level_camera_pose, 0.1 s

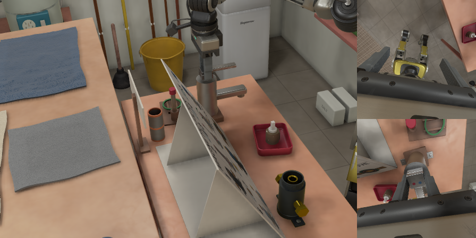R 22 705 1172, -1 100 0, -23 0 97, 32. L 501 491 914, 0 100 0, -86 0 51, 110. Base. Camera 855, -4 59 81, 100 8 0
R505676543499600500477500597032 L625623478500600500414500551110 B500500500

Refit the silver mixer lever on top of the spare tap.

R505679543500600500477500597022
